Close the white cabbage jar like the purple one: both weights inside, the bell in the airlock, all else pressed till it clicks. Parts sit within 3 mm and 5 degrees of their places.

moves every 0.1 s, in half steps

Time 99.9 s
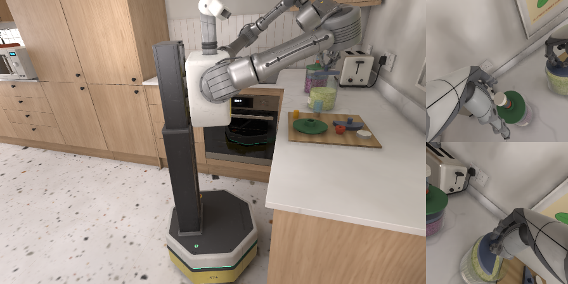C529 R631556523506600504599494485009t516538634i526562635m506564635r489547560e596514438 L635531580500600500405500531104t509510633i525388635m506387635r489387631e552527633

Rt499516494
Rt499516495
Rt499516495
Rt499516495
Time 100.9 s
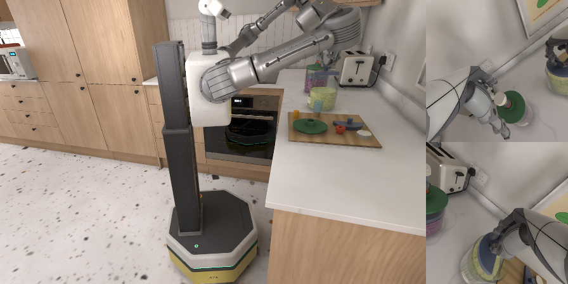C529 R630557523507600504599494485009t516538634i526562635m506564635r489547560e596514437 L635531580500600500405500531104t509510633i525388635m506387635r489387631e552527633

R493512498t499516495
R496516499t498516495
R497518497t498516494
R497520497t498516494
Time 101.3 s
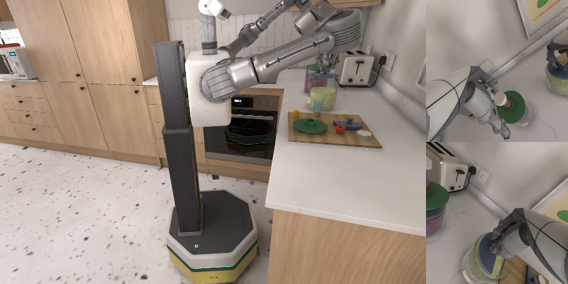C529 R630561523507600504599493485009t516538634i526562635m506564635r489547560e596516437 L635531580500600500405500531104t509510633i525388635m506387635r489387631e552527633

R497528500t498516494
R497536500t498516495
R497540500t498516495
R497536500t498516495
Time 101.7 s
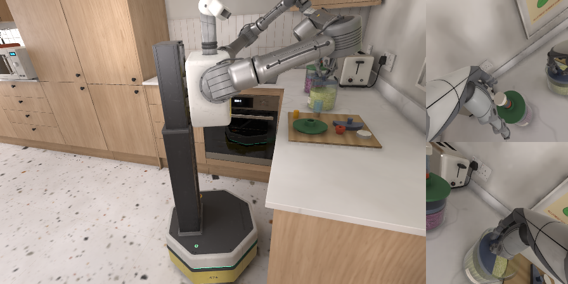C529 R630569523507600504599493485009t516538634i526562635m506564635r489547560e598520438 L635531580500600500405500531104t509510633i525388635m506387635r489387631e552527633

R499530499t498516494
R497522497t498516494
R497516497t498516494
R497510497t498516495
